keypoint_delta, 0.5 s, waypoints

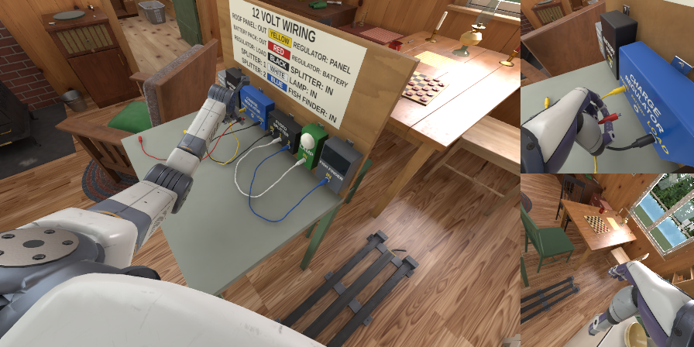R 601 61 69, 0 100 0, 41 0 91, 96, tips 15 -12 123, 21 106 124, 4 106 125, -13 107 122, -28 104 102. L -82 544 720, 43 89 15, 57 -15 -81, 1, tips 18 -34 106, 20 -56 108, 7 -45 62, -10 -43 55, -22 -42 51. Base. Head 24 50. Camera 620, 0 77 64, 100 0 0

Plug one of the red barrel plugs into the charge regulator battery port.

R500500500 L528501522497501498502500491t501492497i501509494m500500501r500500500l501501501 E500500
